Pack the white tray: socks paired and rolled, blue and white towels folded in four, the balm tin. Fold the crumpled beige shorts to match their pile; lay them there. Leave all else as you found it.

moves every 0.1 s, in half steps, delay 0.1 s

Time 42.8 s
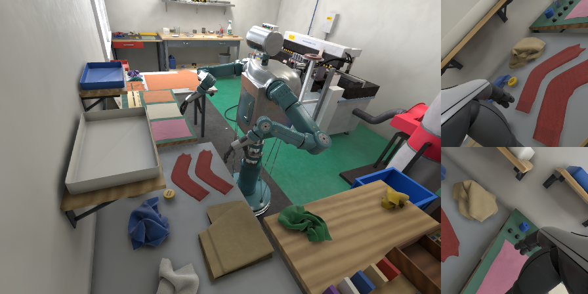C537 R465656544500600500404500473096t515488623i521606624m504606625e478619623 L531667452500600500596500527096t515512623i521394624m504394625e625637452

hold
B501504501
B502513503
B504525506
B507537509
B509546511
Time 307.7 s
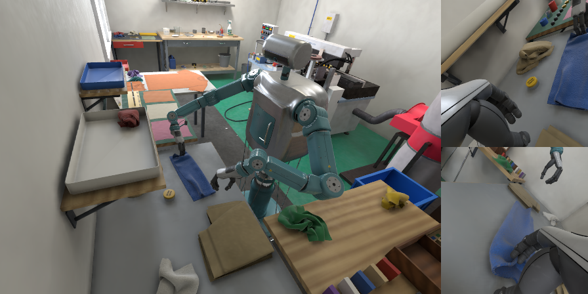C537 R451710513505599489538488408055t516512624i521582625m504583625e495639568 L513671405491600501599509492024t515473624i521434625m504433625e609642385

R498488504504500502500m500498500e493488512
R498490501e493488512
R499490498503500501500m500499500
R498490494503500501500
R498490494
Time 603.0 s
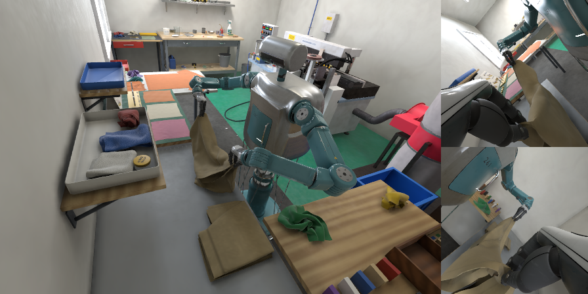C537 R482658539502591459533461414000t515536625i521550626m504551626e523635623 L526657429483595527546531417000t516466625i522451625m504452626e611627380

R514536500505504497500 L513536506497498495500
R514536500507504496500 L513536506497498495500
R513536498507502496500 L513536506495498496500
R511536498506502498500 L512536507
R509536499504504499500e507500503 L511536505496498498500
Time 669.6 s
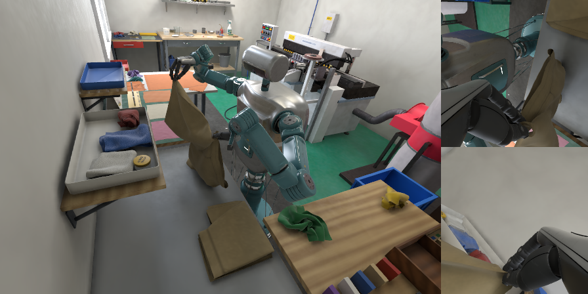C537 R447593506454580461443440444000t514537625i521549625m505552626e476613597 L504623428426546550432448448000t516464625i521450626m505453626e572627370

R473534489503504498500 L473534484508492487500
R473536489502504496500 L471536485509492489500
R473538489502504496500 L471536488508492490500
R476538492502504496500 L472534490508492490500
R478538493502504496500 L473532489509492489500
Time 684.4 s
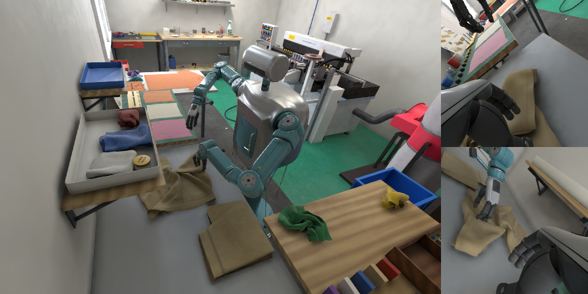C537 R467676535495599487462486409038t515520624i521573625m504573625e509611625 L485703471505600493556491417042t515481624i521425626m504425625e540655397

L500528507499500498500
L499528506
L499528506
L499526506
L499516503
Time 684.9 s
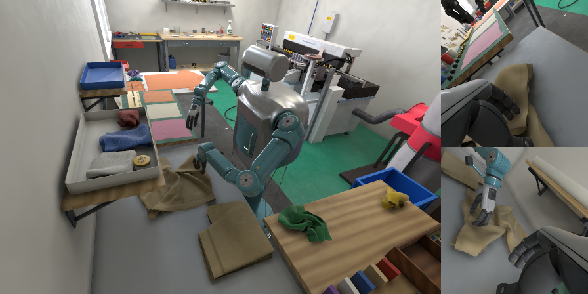C537 R467676535495599487462486409038t515520624i521573625m504573625e509611625 L485710472506600492556490418041t515481624i521425626m504425625e540658400

L500508500
Li500498500
hold
Li500497500
hold
Lt500497500i500502501m500503501
L499504503t500495500i500503500m500504500
L498504504496500498500t500495500i500504500m500505500
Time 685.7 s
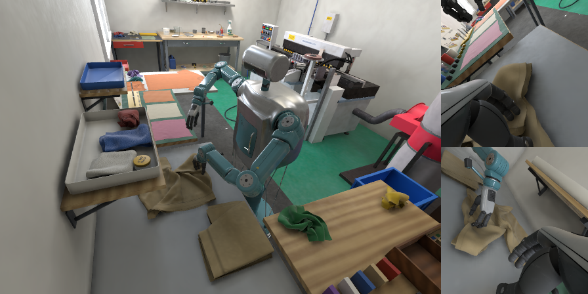C537 R468676535495599487462486409038t515520624i521573625m504573625e509611625 L485711473505600493556491418036t515479624i521428625m504428625e540659400

L498504504t500495500i500504500m500505500
L498504504496500498500t500496500m500505500
L498504504t500496500i500503501m500505500
L498504504t500495500i500503501m500505500
L498502504500500500500t500495500i500504500m500505500
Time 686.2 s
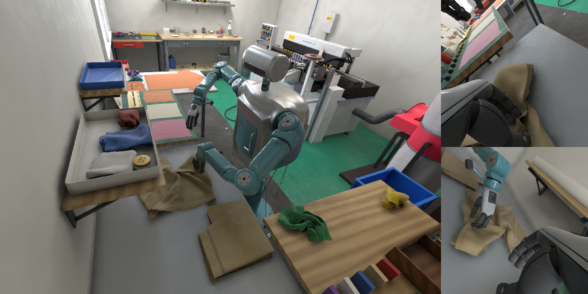C537 R467676535495599487462486409038t515520624i521573625m504573625e509611625 L484711474506599491556489418023t515473625i521435625m504435625e538659402

L498502504503500501500t500495500i500505500m500505500
L498502504504500502500t500495500i500505500m500505500
L499502503504500502500t500494500i500505500m500505500
L499500503505500504500t500494500i500505500m500505500
L498500504505500504500t500493500i500506500m500506500
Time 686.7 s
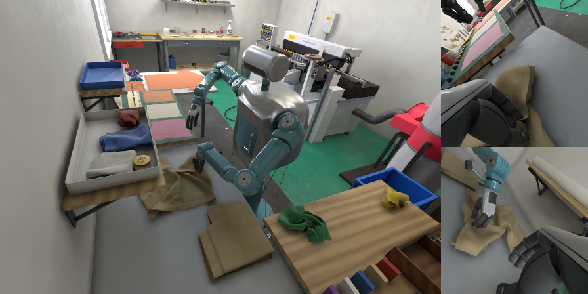C537 R467676535495599487462486409038t515520624i521573625m504573625e509611625 L483711476504600494556493417011t515468625i521441626m504442626e539659402

L498500504505500504500t500492499i500506500m500506500
L498502501504500502500t501491499i500507500m500506500
Lt501492499i500507499m500506499
Lt501494499i500508498m500506499
Lt502488496i500509497m501504498
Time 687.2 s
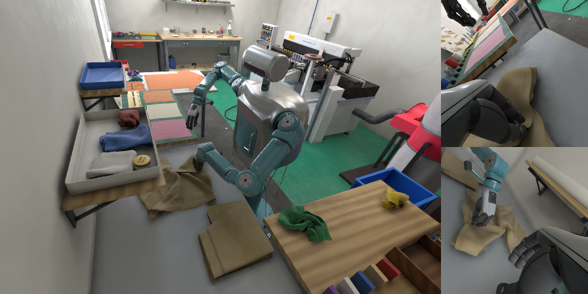C537 R467676535495599487462486409038t515520624i521573625m504573625e510611625 L483711476502600497556496417000t514463626i521447626m503449626e540660402

Lt503475490i498516493m501508495
L500500500t505464483i497523489m501512493
Lt506463482i498524488
hold
hold
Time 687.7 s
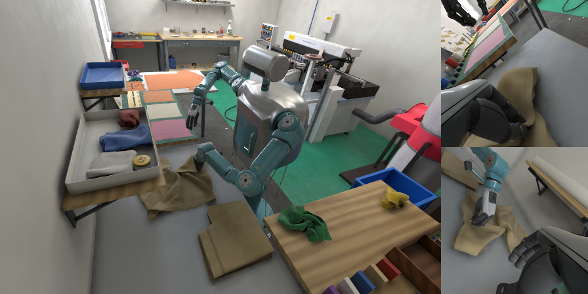C537 R467676535495599487462486409038t515520624i521573625m504573625e509611625 L482710476502600497556496417000t516462625i522449626m509449626e540660402

hold
L498488501504496502500
L496474501508492504500
L491466501509490506500
L488466503506490506500
L486464507506492506500
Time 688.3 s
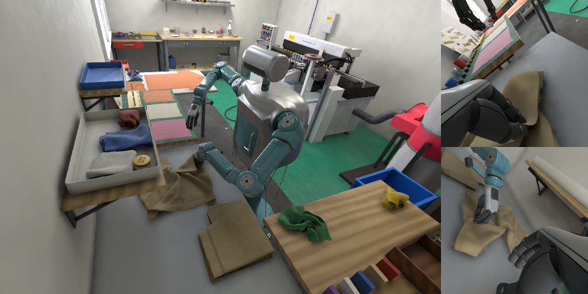C537 R468676535495599487462486409038t515520624i521573625m504573625e510611625 L481705476499600502561502421000t516462625i522449626m508449626e541660400

L484464508509492506500
L479466509509494506500
L476466511506498506500
L469466515506500506500e478484507
L466466518507500507500
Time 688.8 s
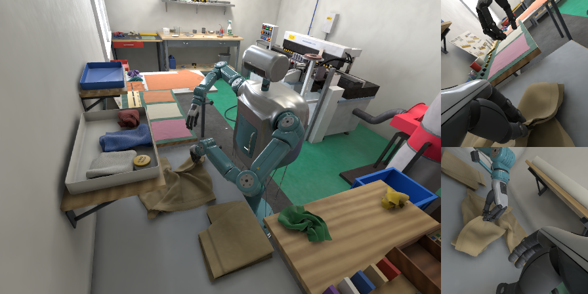C537 R467676535495599487462486409038t515520624i521573625m504573625e509611625 L476696479493599508564510424000t516462625i522449626m508449626e538657401

L461466521507500507500
L456464524509500506500
L449464529509500506500
L452468529506500506500
L469480518
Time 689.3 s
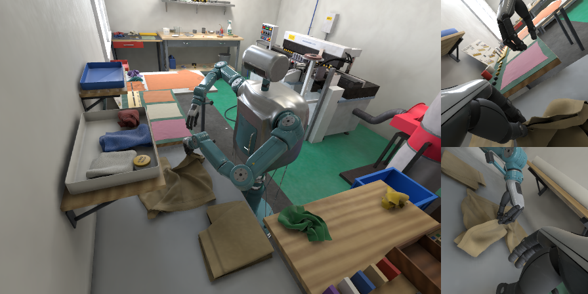C537 R467676535495599487462486409038t515520624i521573625m504573625e509611625 L465687485488598515563519425000t516462625i522449626m508449626e532655406

hold
hold
L502500499501500502500
L500500500
hold
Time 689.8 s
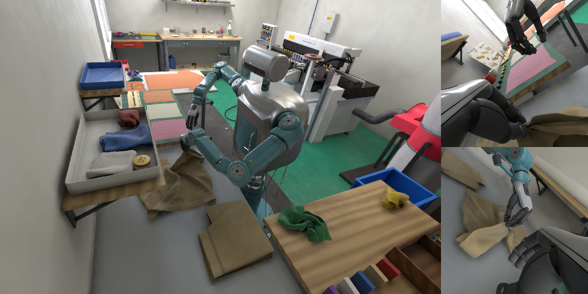C537 R467676535495599487462486409038t515520624i521573625m504573625e509611625 L461685487486598516563521425000t516462625i522449626m508449626e529654408

L498500504
L483504518505500504500
L468508535510502508500
L463512541511504509500
L464512540512504511500
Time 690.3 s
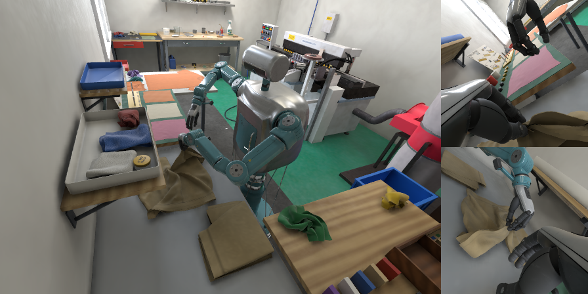C537 R467676535495599487461486409038t515520624i521573625m504573625e509611625 L456686493483596520561526425000t516462625i522449626m508449626e527655414

L467514534514502510500
L469514530514502510500
L471516529511502509500
L472520526507502507500
L474522522506502506500
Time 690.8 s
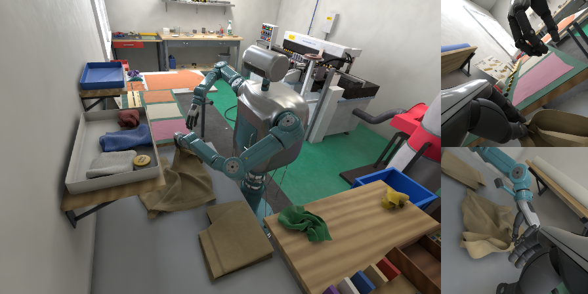C537 R467676535495599487462486409038t515520624i521573625m504573625e509611625 L448690502476592531556539427000t516462625i522449626m508449626e525658423

L476524521509502506500
L477526520509502506500
L479530516507502507500e493502529
L481532515507502507500e492498524
L483530511506502506500e494502528
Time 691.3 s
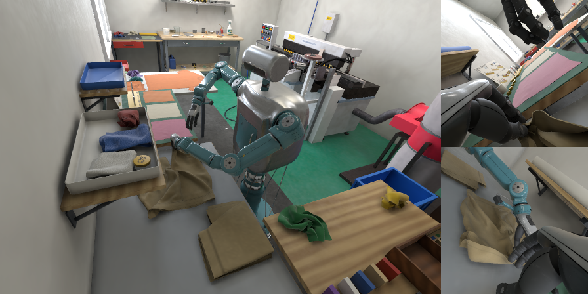C537 R467676535495599487462486409038t515520624i521573625m504573625e509611625 L441697507472588538552547429000t516462625i522449626m508449626e524659431

L489518505e499504520
L497506502501500502500e500502507
hold
L500500500
hold
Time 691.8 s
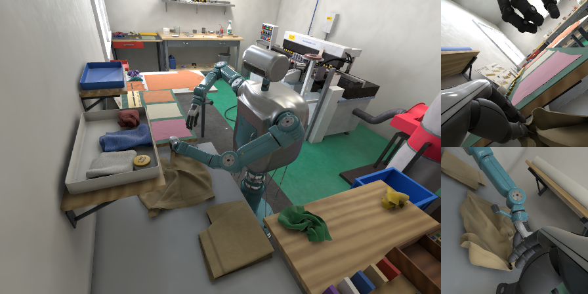C537 R467676535495599487462486409038t515520624i521573625m504573625e510611625 L439700508470587540551550430000t516462625i522449626m508449626e523659433

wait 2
R514512474498498501500t500496500i500504500m500505500 L499500498500504500500
R526524449498496501500t500490500i500510500m500510500 L498500497500508500500e493492507
R530528440498496501500t500488500i500512500m500512500 L497502495499512498500e489486509
R527528444498496501500 L496502493499514498500
R525530447498496501500 L494502492499516498500
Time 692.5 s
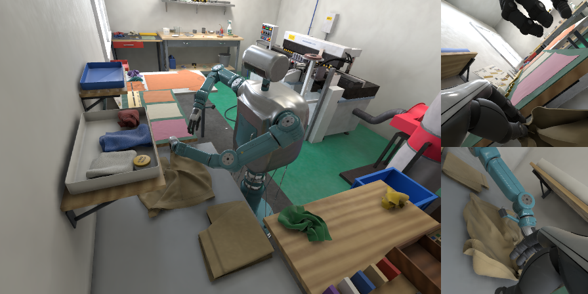C537 R472680525494599486464485408058t515510624i521584626m504584625e501620621 L439700507474587541547549426000t516462625i522449626m508449626e522657435

R522530450497496502500 L496502493499516498500
R520528453496496501500 L496502493497516499500e480472525
R516530456497496499500 L496500493497516499500e479468526
R513530458500496500500 L496500493497512499500e480472528
R511532462503496501500 L498502497499510498500e487476530
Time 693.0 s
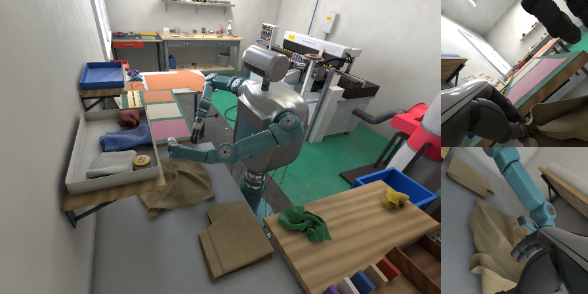C537 R477688513495599484467483407063t515508624i521586625m504586625e495631615 L438700506480588543537548420000t516462625i522449626m508450626e518652441

R508532466503496501500 L499500498
R505532468502496499500e480534466
R502532470503498498500e481530467
R500530474504498499500e485528469
R501520483
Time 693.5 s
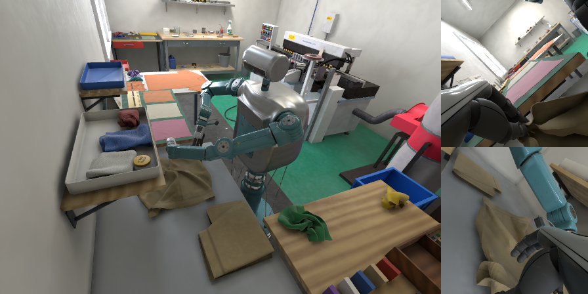C537 R479697503496599487470486406063t515508624i521586625m504586625e488643604 L438701505482588544533547418000t516462625i522449626m508450626e516649445

hold
hold
hold
hold
R500512500
R499524498502500499500
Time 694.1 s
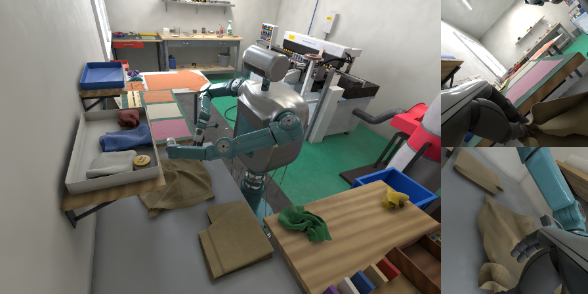C537 R479699502496599487471486405063t515508624i521586625m504586625e488645603 L438701505482588543533547418000t516462625i522449626m508450626e516649445

R501534497
R501538497503500498500
R499536498504500499500
R499528498
R501516497
